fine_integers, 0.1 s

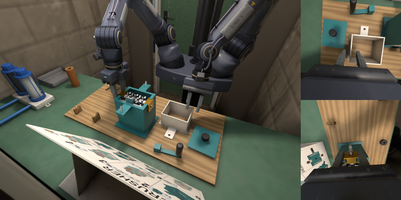R 544 -202 154, 0 0 -100, -100 1 0, 43. L 449 94 106, 34 1 -94, 0 -100 -1, 32. Camera 917 147 513, -68 -37 -63, -46 89 -2
54390,-20244,15352,-22155,22273,-33,4321,44857,9389,10624,-30857,-22,-5449,3219

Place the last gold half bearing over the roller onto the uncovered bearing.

54398,-20236,15209,-22147,22273,-26,3323,44858,9371,10622,-30857,-24,-5465,3219
